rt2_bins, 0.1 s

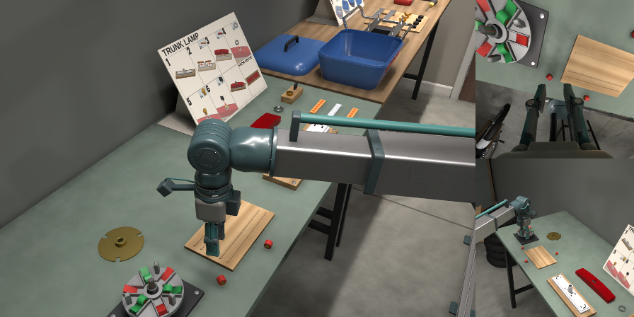R 785 107 109, 0 0 -100, 4 -100 0, 32. Base. Camera 607 626 721, 20 -78 -60, -97 -25 0

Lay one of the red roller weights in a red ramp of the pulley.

0 115 112 117 128 128 120 170 128 128 128
